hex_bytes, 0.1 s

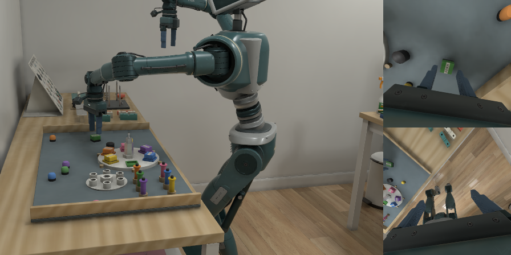R -99 168 1989, 0 100 0, 31 0 95, 110. L -372 497 1687, 0 100 0, -65 0 76, 47. Base. Camera 557, 1 27 96, 100 -4 0

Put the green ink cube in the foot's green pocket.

8008008008008008000007FF80384A80080080E933800800800
